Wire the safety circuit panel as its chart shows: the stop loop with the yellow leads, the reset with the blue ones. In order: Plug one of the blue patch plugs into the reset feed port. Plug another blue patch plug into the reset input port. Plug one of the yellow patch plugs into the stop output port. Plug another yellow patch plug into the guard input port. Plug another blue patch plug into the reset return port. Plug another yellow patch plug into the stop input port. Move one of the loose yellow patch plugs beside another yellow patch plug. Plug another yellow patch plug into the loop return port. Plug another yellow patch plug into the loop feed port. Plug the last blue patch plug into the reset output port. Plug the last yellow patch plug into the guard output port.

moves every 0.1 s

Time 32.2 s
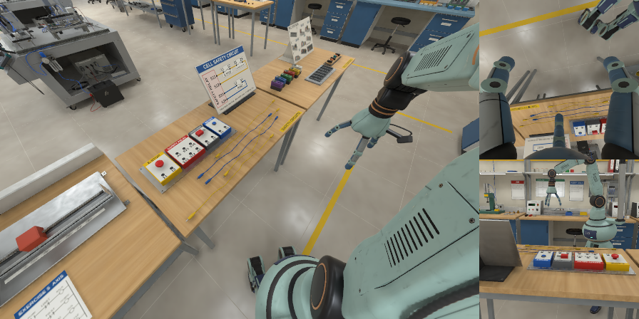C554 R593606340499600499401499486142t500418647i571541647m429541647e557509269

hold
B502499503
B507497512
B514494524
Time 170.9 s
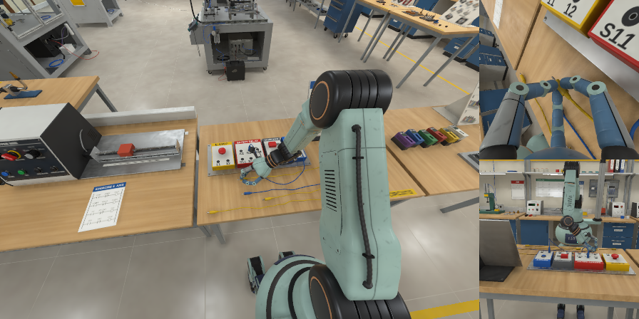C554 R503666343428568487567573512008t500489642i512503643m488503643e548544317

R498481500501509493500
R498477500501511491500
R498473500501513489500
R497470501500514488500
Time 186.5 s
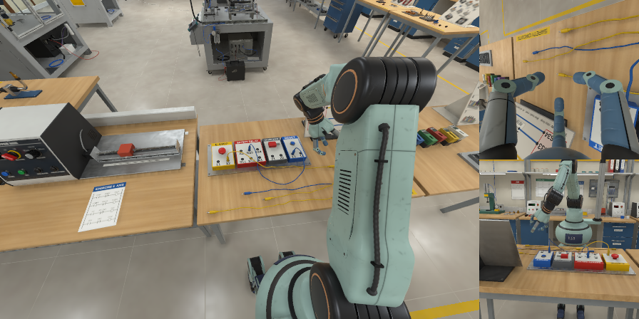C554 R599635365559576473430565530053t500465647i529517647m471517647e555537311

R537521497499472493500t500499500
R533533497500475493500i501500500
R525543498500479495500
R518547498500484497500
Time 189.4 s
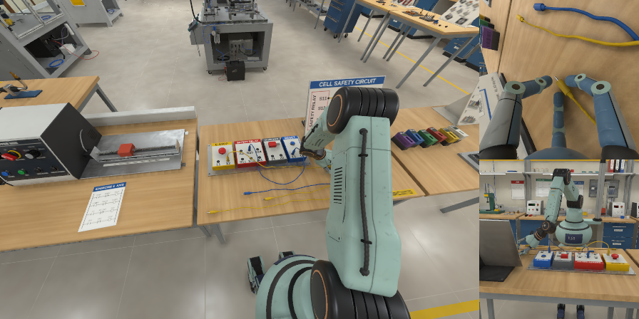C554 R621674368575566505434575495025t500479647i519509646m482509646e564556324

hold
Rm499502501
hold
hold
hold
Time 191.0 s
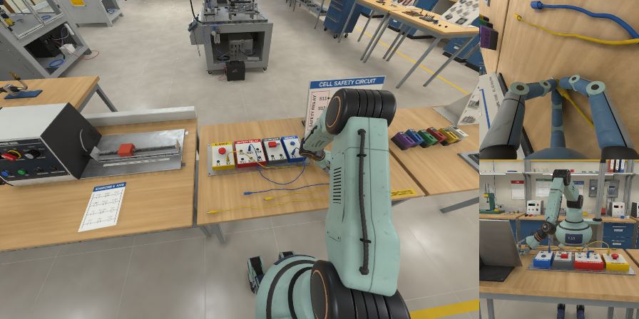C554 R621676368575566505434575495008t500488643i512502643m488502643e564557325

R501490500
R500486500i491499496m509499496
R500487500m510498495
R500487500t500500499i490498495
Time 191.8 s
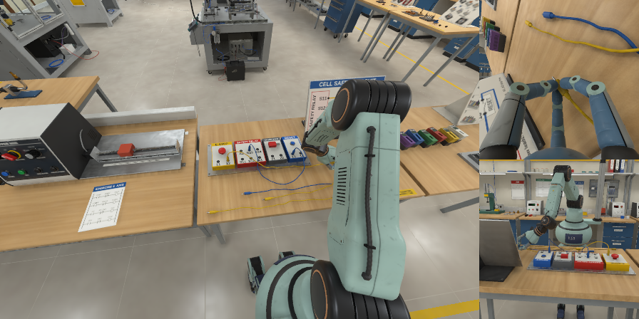C554 R621667367574567505434575496007t500490643i512503643m488503644e564551321

hold
R499498489500502501500
R498496478500504502500i491498496
R497493468500507503500
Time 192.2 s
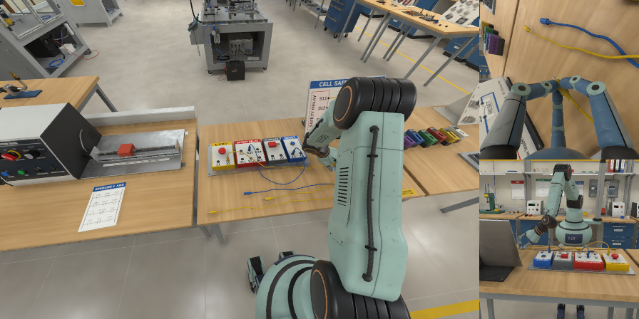C554 R620666363574568503432574497007t500491643i512503644m488503644e564548319

R497492462500509503500
R496492459500509504500
R495493458500509504500i491499496
R493494457500510505500
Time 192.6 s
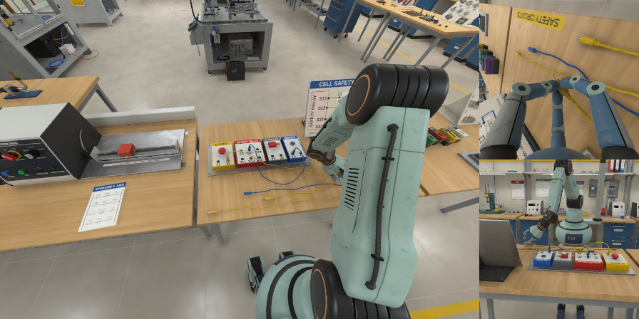C554 R619663345570571494429570507007t500491643i512503644m488503644e564540313

R492495457500511505500
R490496457500511506500
R489496457501511507500
R488497458501511507500
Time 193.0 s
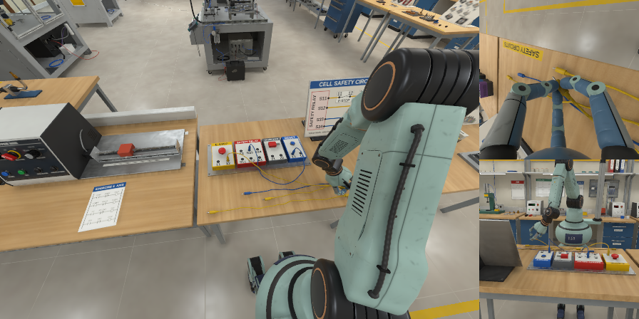C554 R614661326562577485425564519007t500491643i512504644m488503644e564532306

R487497458502510507500
R484496459502509509500
R481494463503506510500
R480490480503497510500
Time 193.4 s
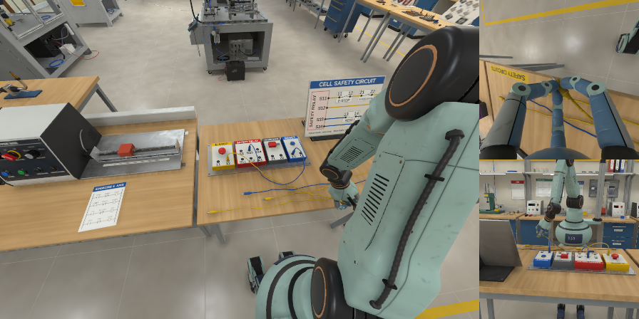C554 R607659309550585482421553531007t500491643i512504644m488503644e564524296

R481486500503489510500
R482485511502485510500
R483485515501484509500
R483485516501483509500
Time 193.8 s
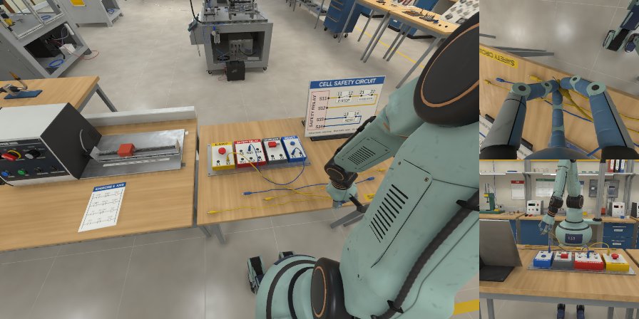C554 R599653312540591493410540515007t500491643i512504644m488503644e560516285

R483485516501483509500
R484485515501483509500
R484485516500483510500
R484486516499483510500
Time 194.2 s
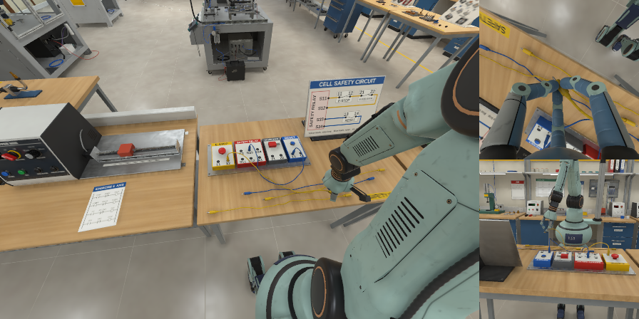C554 R591647319527596503404527492007t500491643i512504644m488503644e557512276

R483486516498483509500
R483486516498483509500m509499496
R483486516497483509500
R483486518497484509500
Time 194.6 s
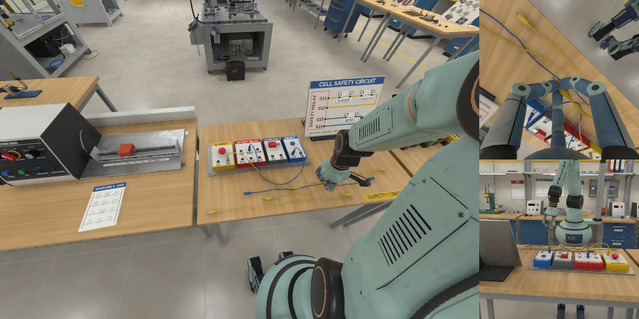C554 R583641326513599504407514467007t500491643i512504644m488503644e556510273

R481487521496485510500
R476489527494487513500i490499496
R473492533492490515500
R471496539491495516500
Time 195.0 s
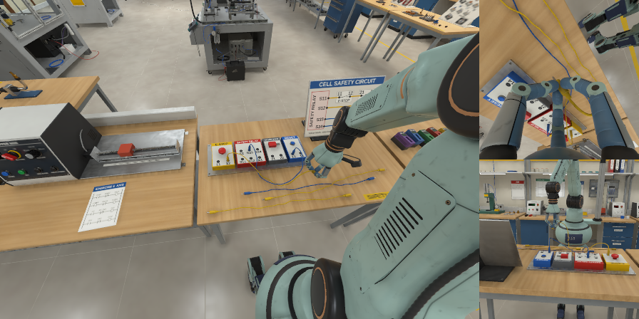C554 R572636337495600497414494450007t500491643i512504644m488504644e557513279

R469499543491499516500
R469502544491502517500
R470504543491504517500
R471506543491505517500
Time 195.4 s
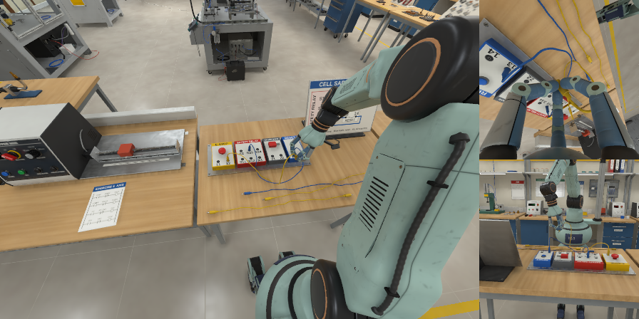C554 R558636355472595484418467453007t500491643i512504644m488504644e560524298

R471509543491505517500
R475518539492505517500
R480529534493506516500
R489536524495506512500
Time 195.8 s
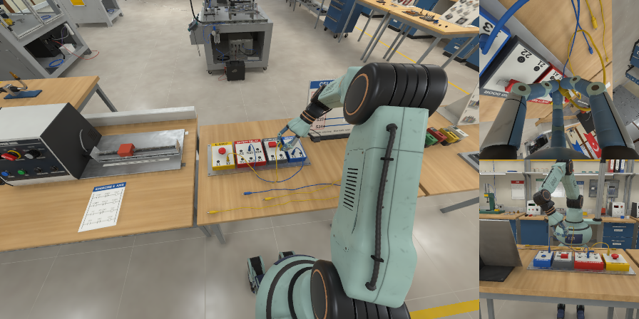C554 R546642372449582475426443464007t500491643i512504644m488504644e563543316

R496537516496506509500
R499530509498505506500
R500523505499503504500
R501512502
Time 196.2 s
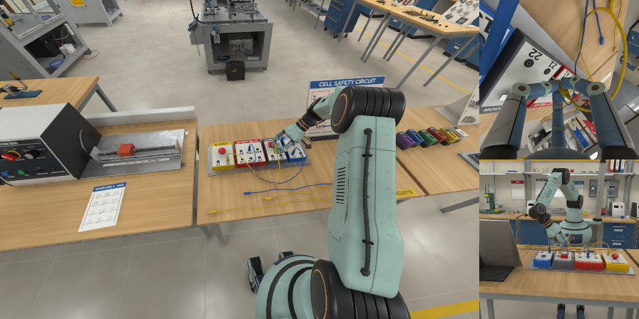C554 R544654377440576475430435471007t500491643i512504644m488504644e566556323

Rm510500495
hold
hold
Ri490499495m510499496
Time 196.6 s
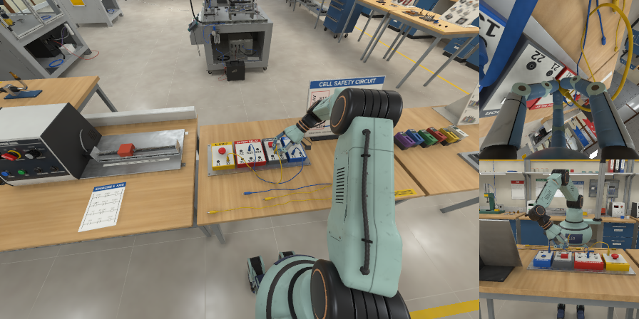C554 R545655377439576476430435471007t500491643i512504644m488504644e567557324

hold
R499503500499500499500
R497506501498500498500
R497507501
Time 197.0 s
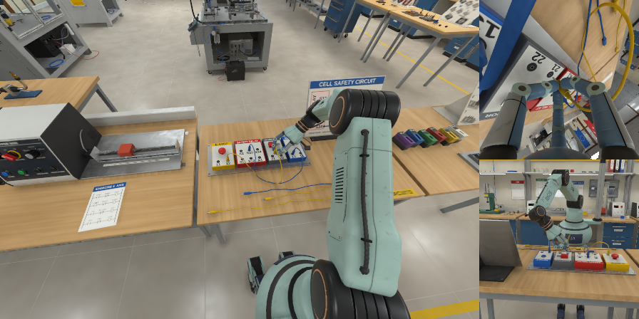C554 R544657377440576474429435472007t500491643i512504644m488504644e566558324

R499506501
R500505500m510498495
R499504500t500500499
R497503501
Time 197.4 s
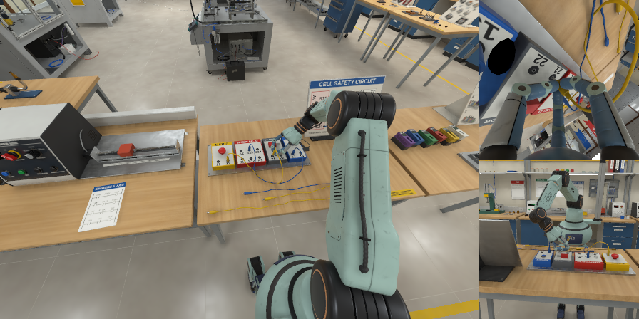C554 R544659377441576474429435472007t500491642i512504644m488504644e566559325

R496502501
R498502500i492498496m509497496
R500503500
Rm509498496
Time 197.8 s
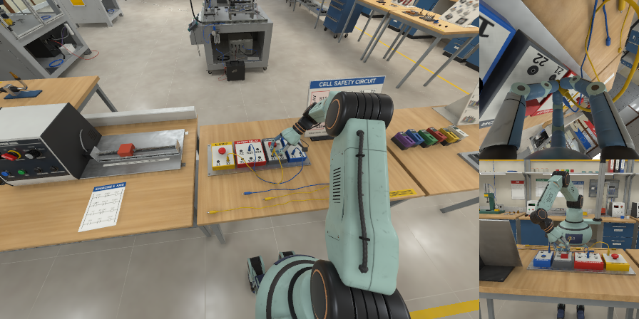C554 R543660377441576474429435472007t500491642i512503644m488504644e565560326

R500503500
hold
hold
hold
Rt500503499i488496494m512496493
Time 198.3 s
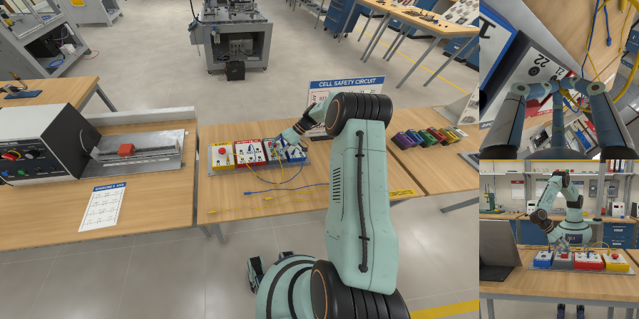C554 R543660377441576474429435472007t500491642i512504644m488504644e565560326

R500502500t500504498i487496493m513495492
R501504500
R502506501
R502508501t500502499i487496493m513496493
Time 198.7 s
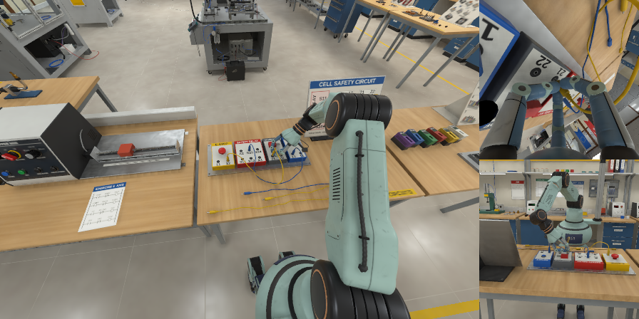C554 R543661378441576474429435472004t500493641i512503643m489503643e566561326

R501508500
R501506500m512496494
hold
R500503500
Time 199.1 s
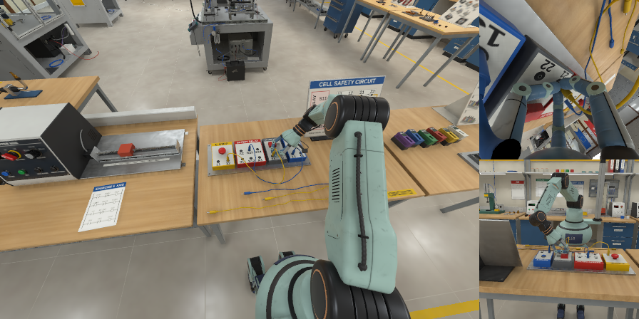C554 R544663378440576474429435472004t500494640i511503643m489504643e566563327

hold
hold
hold
R500500500
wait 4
Rt500497502i493500497m507499497
Rt500496502i494500498m506499498
Rt500493503i498503500m502502500
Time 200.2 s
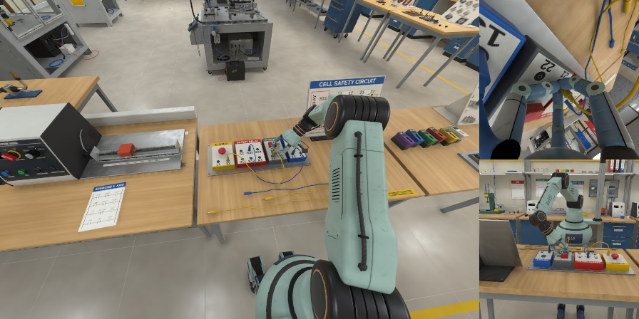C554 R544663378441576474429435472005t500492642i511503643m489504643e566562326

R500500500t500490505i504506503m496505503
Rt500491504i506506503m494506503
R499499500501500497500t500489504i508507503m492506503
R499499500503500492500t500488504
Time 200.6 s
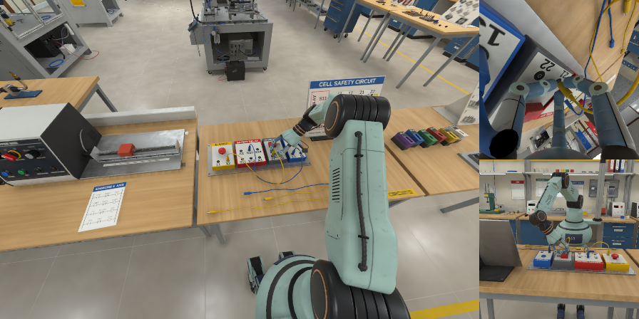C554 R544662378442577475428437472017t500487644i516509646m484509646e566561326

R499498500505500488500t500486504
R497497499507500485500t500486504i501501500m499501500
R496497498507500483500t500486504
R495497498507500482500t500488503
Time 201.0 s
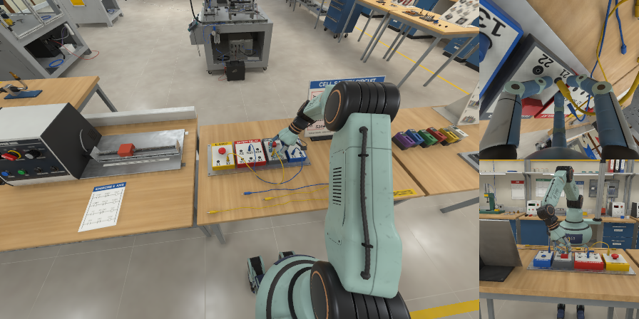C554 R543661377459589482417455467028t500478646i519511646m481511647e559551322

R495496498507499482500t500490503
R495496498508499483500t500494502
R495496498508500483500t500502500
R495496497507500484500t500507498
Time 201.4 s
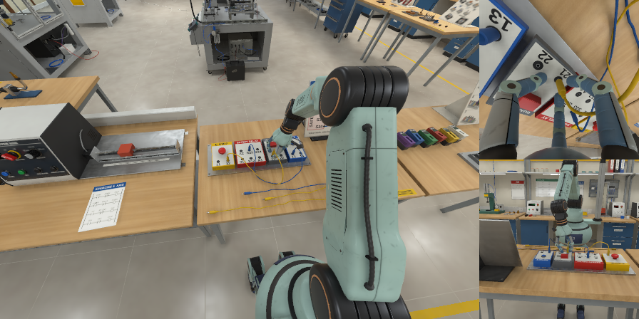C554 R542660377483598493409482463034t500470649i519511646m481511647e551542316

R495496498505500487500t500508498
R496497499504500489500
R498498500503500493500
R499499499502500497500
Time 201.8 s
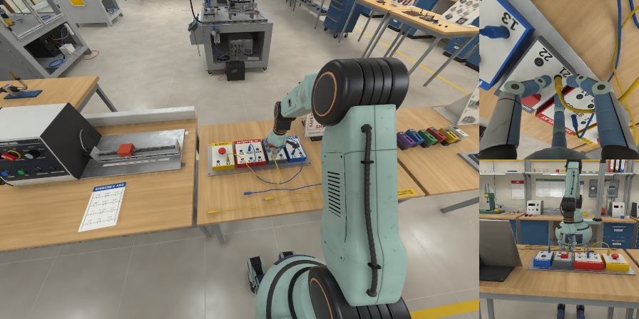C554 R541659376499600500407499462029t500477647i519511646m481511647e546538312

hold
R500500500
hold
hold
R501502500
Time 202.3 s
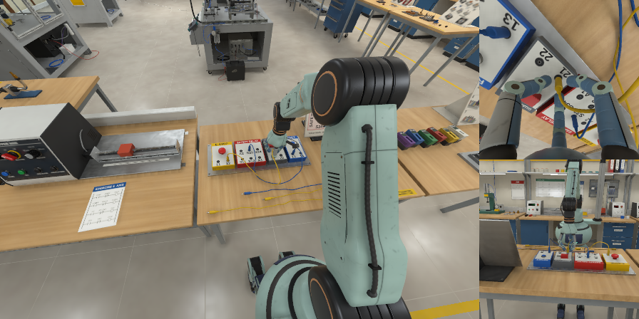C554 R541659376500600500407500462028t500477647i519511646m481511647e546537312

R502503500t500506500i496497500m505497500
hold
Rt500506500m505497500
Rt500506500i496498500m505497500
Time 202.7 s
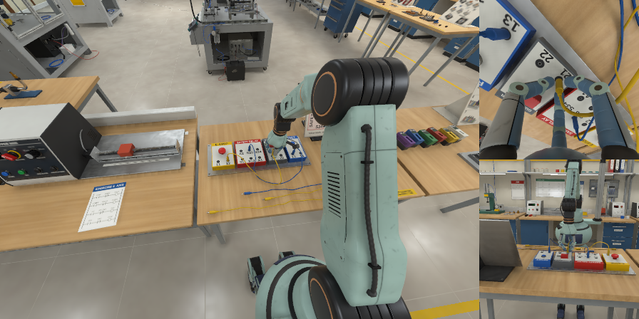C554 R541660376500600500407500462019t500483647i516509646m485509647e546538312

Rt500506500i496498500m505497500
Rt500506500i496498500m505497500
Ri496497500m501499499
Rt500500499i496497500
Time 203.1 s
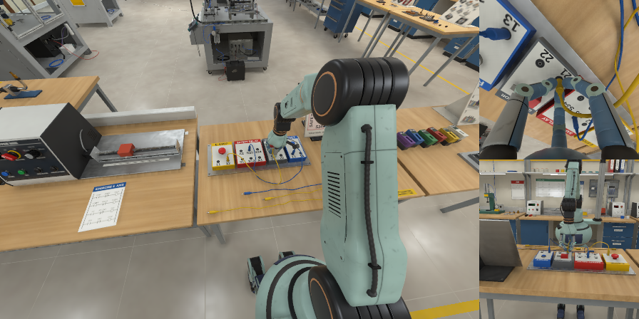C554 R541660376500600500407500462010t500488648i512507647m489507648e546538312

Rt500507497i494497497m508495496
Rt500516491i484491489m520488488
Rt500521489i478487484m526485483
hold
